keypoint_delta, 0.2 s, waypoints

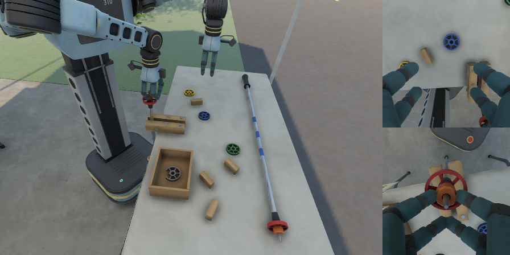R -124 471 669, 0 100 0, 27 0 96, 19, tips 19 -18 130, 19 18 131, -19 5 126, -19 -5 126. L 93 390 772, 0 100 0, -17 0 -99, 67, tips 19 41 131, 19 -42 131, -19 -41 131, -19 41 131. Base. Camera 1399, 4 69 72, 100 -6 0

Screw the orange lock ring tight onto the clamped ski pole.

R500499500503501514495501486t500520491i500468483m500481488r500519488 L500500500499500496501500505t500500500i500499500m500500500r500502500 B500500500
